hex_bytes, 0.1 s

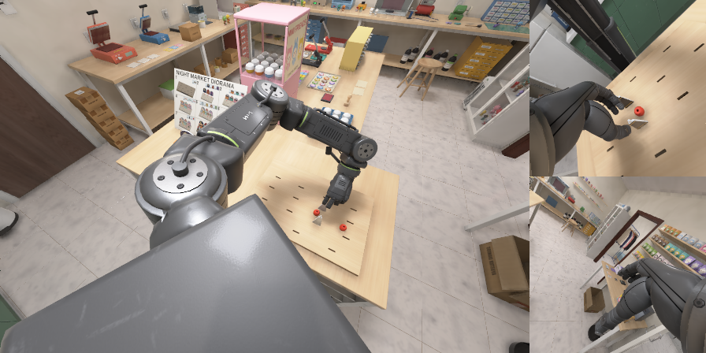R 549 161 -134, 32 92 21, 78 -38 50, 81, tips 13 -10 103, 18 89 104, 3 90 105, -11 90 102, -24 88 86. L 222 542 304, 5 100 9, 48 -10 87, 28, tips 13 -19 105, 20 -59 105, 5 -59 106, -8 -34 56, -18 -32 50. Base. Head 57 54. Camera 1473, 0 80 59, 100 0 0

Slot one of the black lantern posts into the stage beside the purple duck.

8008008008008008000008008008008008008008008008008008008008008008007FF7F088A800800800C75800800800800810800802814800800800800800800800800800800800800
